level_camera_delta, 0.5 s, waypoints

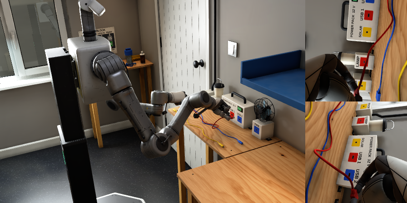R 351 737 1500, 74 65 -16, 21 0 98, 4, tips 17 36 122, 19 64 123, 7 48 68, -11 47 60. L 129 761 1793, 21 61 77, -96 29 3, 1, tips 18 -39 122, 19 -63 123, 7 -49 68, -11 -46 61. Camera 845, -3 38 92, 100 7 0

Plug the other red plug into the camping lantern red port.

R497507542501476500496t501515494i502488495m500501499r500500500 L541498509501541508499t504472486i506526483m500500501r500500499
